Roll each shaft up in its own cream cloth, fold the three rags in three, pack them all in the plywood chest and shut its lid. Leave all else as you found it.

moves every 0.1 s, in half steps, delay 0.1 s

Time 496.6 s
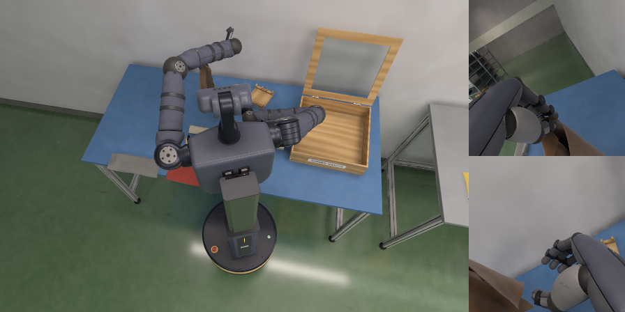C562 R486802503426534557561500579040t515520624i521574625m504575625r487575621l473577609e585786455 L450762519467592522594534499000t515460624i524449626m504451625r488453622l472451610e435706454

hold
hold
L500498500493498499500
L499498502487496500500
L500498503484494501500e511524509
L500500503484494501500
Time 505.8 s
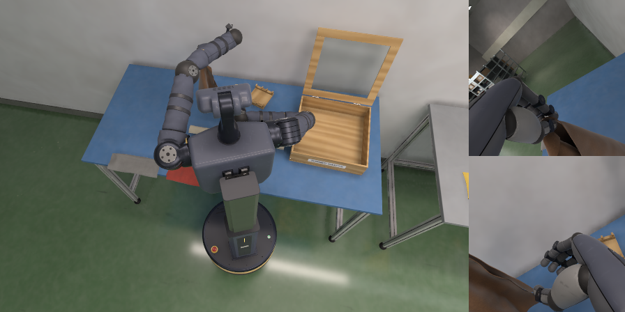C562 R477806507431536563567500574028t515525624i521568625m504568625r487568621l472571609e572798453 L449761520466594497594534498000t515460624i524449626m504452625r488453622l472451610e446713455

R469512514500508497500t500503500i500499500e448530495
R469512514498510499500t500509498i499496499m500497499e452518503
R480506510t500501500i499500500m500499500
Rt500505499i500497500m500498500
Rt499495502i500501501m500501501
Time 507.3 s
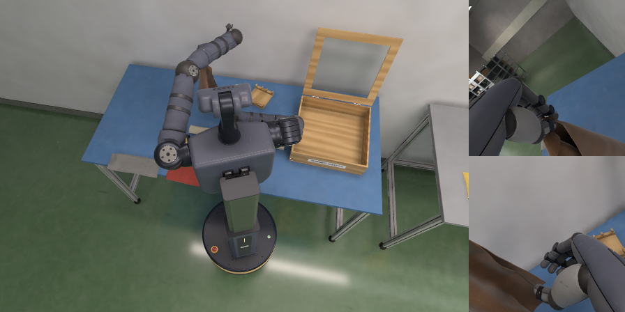C562 R472808510435537566572500570026t515526624i521567625m504567625r487568621l472570609e562802452 L450761519466594497594534498000t515460624i524449626m504452625r488453622l472451610e446713455

hold
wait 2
R494500508
R488500516
R485498519
R486498517
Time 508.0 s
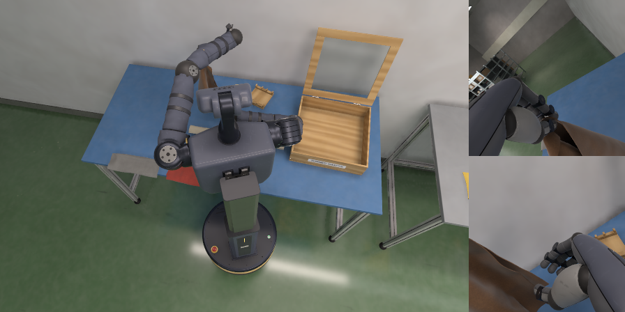C562 R470808513435537566572500570026t515526624i521567625m504567625r487568621l472570609e560802453 L450761519466594497594534498000t515460624i524449626m504452625r488453622l472451610e446713455

R486498517
R489498517
R493498509
hold
R500500500
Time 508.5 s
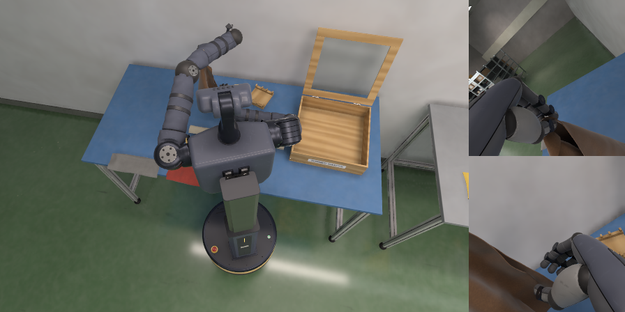C562 R467808516435537566572500570026t515526624i521567625m504567625r487568621l472570609e557802455 L450761519466594497594534498000t515460624i524449626m504452625r488453622l472451610e446713455

hold
Rt500505500i500496500m500495500r500496500l500496500
Ri500495500r500495500l500495500
Rt500505500i500495500m500494500r500495500l500495500
Rt500505500i500495500m500494500r500495500l500495500
Rt500504500i500495500m500494500r500495500l500495500
Rt500504500i500495500m500494500r500495500l500495500
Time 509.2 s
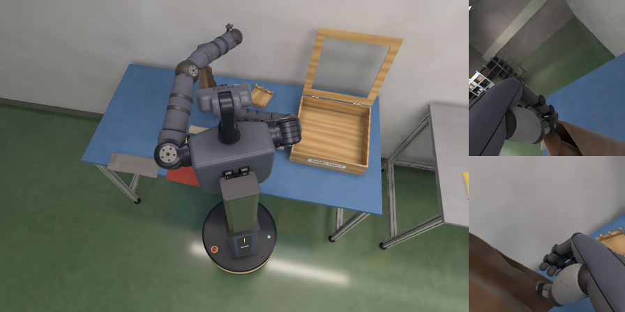C562 R467808516435537566572500570012t515533624i521561626m504559626r487562622l472564609e557802455 L450761519466594497594534498000t515460624i524449626m504452625r488453622l472451610e446713455

Rt500505500i500494500m500494500r500495500l500495500
Rt500505500i500494500m500494500r500495500l500495500
Rt500505500i500494500m500494500r500495500l500495500
Rt500505500i500494500m500494500r500495500l500495500
Rt500505500i500494499r500495500l500495500
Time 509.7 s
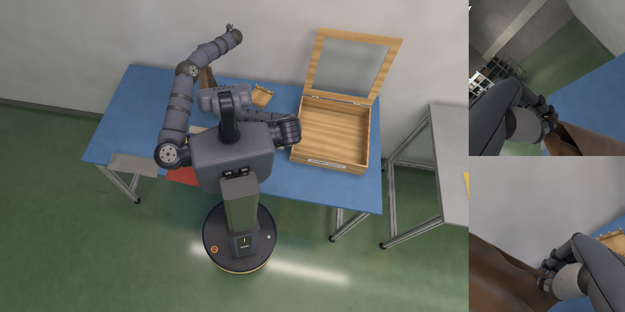C562 R467808516435537566572500570000t515539625i521553626m504550626r487554622l472556609e557802455 L450761519466594497594534498000t515460624i524449626m504452625r488453622l472451610e446713455

Rt500507499i500494498r500495500l501495500
Rt500506499i500496499m501497499r500495500l501495500
Rt501511496i499492497m501495497
Rt501517493i499489496m501494496
Rt502521492i499487495m501493496
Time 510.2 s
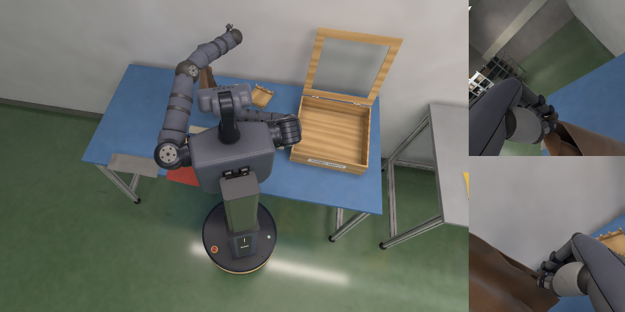C562 R467808516435537566572500570000t515539626i521552626m504549627r487547622l473549609e557802455 L450761519466594497594534498000t515460624i524449626m504452625r488453622l472451610e446713455

Rt502521492
hold
hold
Ri497488495
hold
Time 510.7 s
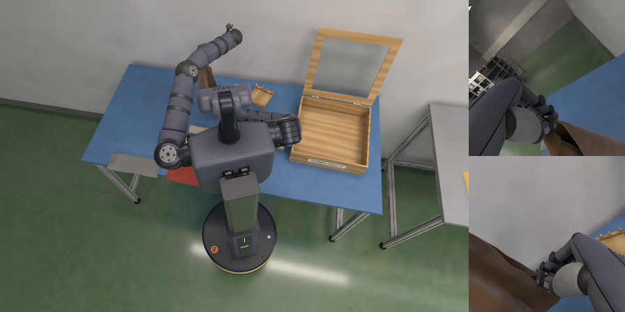C562 R467808516435537566572500570000t516540625i523551626m504548626r487547622l473548609e557802455 L450761519466594497594534498000t515460624i524449626m504452625r488453622l472451610e446713455

hold
hold
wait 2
R502498501502488494500 L498500499500510500500e478490498
R505496504505478486500 L497500498502522501500e457480500
R508496503507474485500 L494500498504528501500e448480502
